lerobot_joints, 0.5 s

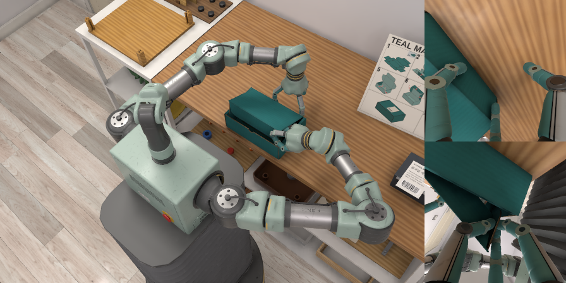R joints 94 64 -101 125 -66 44 30, 394 -111 109, 1 82 -58, -100 2 1, 0, tips 0 -8 145, 4 6 146, -7 6 147. L joints 96 -3 -98 56 -113 105 25, 578 -54 62, 0 0 -100, 100 -1 0, 110, tips 0 63 147, 54 -33 147, -55 -31 147. Torso joints 310. Base. Camera -287 -612 1346, 35 44 -83, 66 -74 -12
{"right_j1.pos": 94.3, "right_j2.pos": 63.6, "right_j3.pos": -101.1, "right_j4.pos": 125.1, "right_j5.pos": -66.0, "right_j6.pos": 44.2, "right_j7.pos": 30.3, "right_grip.pos": 0, "right_thumb_x.pos": 0.0, "right_thumb_y.pos": -7.7, "right_thumb_z.pos": 145.0, "right_index_x.pos": 3.6, "right_index_y.pos": 5.8, "right_index_z.pos": 145.7, "right_middle_x.pos": -6.6, "right_middle_y.pos": 5.7, "right_middle_z.pos": 146.9, "left_j1.pos": 96.3, "left_j2.pos": -2.9, "left_j3.pos": -97.8, "left_j4.pos": 56.1, "left_j5.pos": -113.5, "left_j6.pos": 104.8, "left_j7.pos": 24.6, "left_grip.pos": 78, "left_thumb_x.pos": 0.0, "left_thumb_y.pos": 63.0, "left_thumb_z.pos": 146.7, "left_index_x.pos": 54.4, "left_index_y.pos": -32.8, "left_index_z.pos": 146.6, "left_middle_x.pos": -54.7, "left_middle_y.pos": -30.8, "left_middle_z.pos": 146.6, "t1.pos": 310.5, "forward.pos": 0.0, "left.pos": 0.0, "turn_left.pos": 0.0}

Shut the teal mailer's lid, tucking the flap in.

{"right_j1.pos": 95.4, "right_j2.pos": 63.6, "right_j3.pos": -103.6, "right_j4.pos": 127.5, "right_j5.pos": -70.8, "right_j6.pos": 43.4, "right_j7.pos": 34.9, "right_grip.pos": 11, "right_thumb_x.pos": 0.0, "right_thumb_y.pos": 7.5, "right_thumb_z.pos": 135.1, "right_index_x.pos": -16.6, "right_index_y.pos": -9.8, "right_index_z.pos": 128.7, "right_middle_x.pos": 17.7, "right_middle_y.pos": -10.8, "right_middle_z.pos": 127.4, "left_j1.pos": 96.4, "left_j2.pos": -2.8, "left_j3.pos": -97.8, "left_j4.pos": 56.8, "left_j5.pos": -113.5, "left_j6.pos": 104.8, "left_j7.pos": 24.6, "left_grip.pos": 80, "left_thumb_x.pos": 0.0, "left_thumb_y.pos": 63.2, "left_thumb_z.pos": 146.7, "left_index_x.pos": 55.1, "left_index_y.pos": -32.0, "left_index_z.pos": 146.6, "left_middle_x.pos": -55.8, "left_middle_y.pos": -36.5, "left_middle_z.pos": 145.8, "t1.pos": 310.4, "forward.pos": 0.0, "left.pos": -0.1, "turn_left.pos": 0.0}
